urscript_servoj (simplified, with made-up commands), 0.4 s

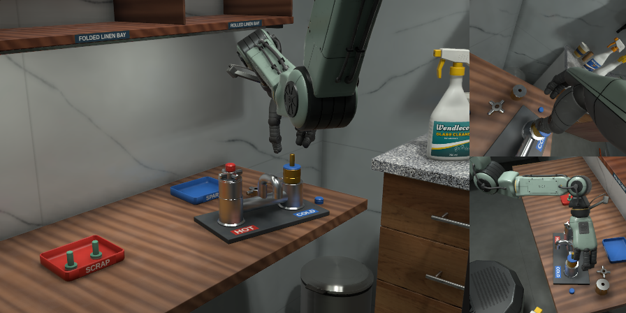R joints 45 20 83 -33 -87 62, 417 -487 156, -1 1 -100, -36 -93 0, 64, tips 19 15 149, 31 98 150, 8 97 150, -13 49 79. Torso joints 797. Camera -122 720 517, 48 -83 -29, -87 -49 -1
servoj([0.7893, 0.3533, 1.4524, -0.5817, -1.5247, 1.0898])
rq_move(114)
set_thumb([0.019, 0.015, 0.149])
set_index([0.031, 0.098, 0.150])
set_middle([0.008, 0.097, 0.150])
set_ring([-0.013, 0.049, 0.079])
set_torso([0.797])

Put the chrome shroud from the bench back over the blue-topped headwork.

servoj([0.8983, 0.3648, 1.3296, -0.3493, -1.1460, 0.5989])
rq_move(113)
